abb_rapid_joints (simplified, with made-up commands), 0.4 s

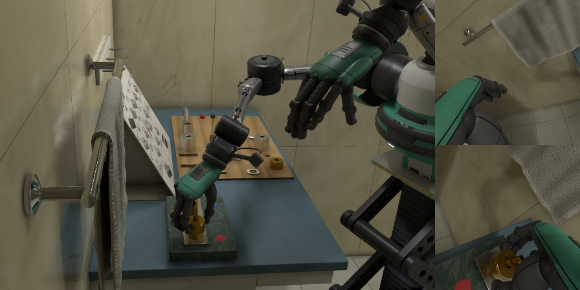R joints 93 30 -94 81 59 -55 47, 645 -72 71, 0 -2 -100, 97 25 -1, 45, tips 15 16 125, 23 76 125, 6 77 125, -10 41 62, -22 40 56. L joints 99 40 -46 93 62 -108 37, 560 206 402, 0 0 -100, -100 0 0, 96, tips 15 12 123, 21 -106 124, 4 -106 125, -13 -107 122, -28 -104 102. Torso joints 212. Base. Camera 1053 780 669, -43 -81 -39, -89 45 5
T_ROB_R: MoveAbsJ [93.3,30.3,-94.4,81.2,59.0,-54.7,47.1], v10, fine, tool0;
T_ROB_R: g_MoveTo 45.4;
T_ROB_R: Set_thumb [14.9,16.1,124.8];
T_ROB_R: Set_index [23.2,76.0,125.1];
T_ROB_R: Set_middle [6.0,77.0,125.5];
T_ROB_R: Set_ring [-10.0,40.7,61.6];
T_ROB_R: Set_little [-22.1,40.1,55.8];
T_ROB_L: MoveAbsJ [99.3,39.8,-45.5,92.6,61.9,-107.9,37.2], v10, fine, tool0;
T_ROB_L: g_MoveTo 96.0;
T_ROB_L: Set_thumb [15.1,12.0,123.1];
T_ROB_L: Set_index [21.1,-105.7,124.2];
T_ROB_L: Set_middle [4.0,-106.2,125.3];
T_ROB_L: Set_ring [-12.5,-106.9,121.5];
T_ROB_L: Set_little [-28.1,-104.4,102.2];
Set_torso [212.0];
Set_base [0.0,0.0,0.0];

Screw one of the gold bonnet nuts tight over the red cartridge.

T_ROB_R: MoveAbsJ [90.0,30.4,-88.2,69.1,93.3,-48.8,-17.3], v150, fine, tool0;
T_ROB_R: g_MoveTo 42.9;
T_ROB_R: Set_thumb [15.1,19.1,124.8];
T_ROB_R: Set_index [23.3,74.5,126.0];
T_ROB_R: Set_middle [6.0,74.6,125.5];
T_ROB_R: Set_ring [-10.0,40.6,65.6];
T_ROB_R: Set_little [-21.1,39.0,58.9];
T_ROB_L: MoveAbsJ [99.4,39.8,-45.5,92.6,61.9,-108.0,37.2], v10, fine, tool0;
Set_base [0.0,-0.1,0.0];
